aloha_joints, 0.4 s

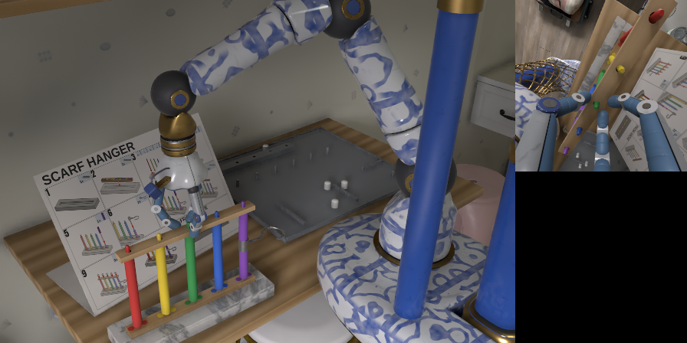R joints -26 27 48 97 -19 66 78, 263 402 219, -6 0 -100, 100 0 -6, 25, tips 0 -25 146, 14 11 144, -14 11 144. Torso joints 587. Base. Camera -531 822 834, 70 -51 -49, -59 -81 0
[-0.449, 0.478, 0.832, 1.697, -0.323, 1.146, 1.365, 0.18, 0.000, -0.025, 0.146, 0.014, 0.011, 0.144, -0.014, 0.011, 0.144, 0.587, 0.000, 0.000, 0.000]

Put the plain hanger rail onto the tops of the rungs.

[-0.449, 0.480, 0.831, 1.696, -0.325, 1.145, 1.365, 0.23, 0.000, -0.031, 0.147, 0.020, 0.014, 0.144, -0.020, 0.014, 0.144, 0.587, 0.000, 0.000, 0.000]
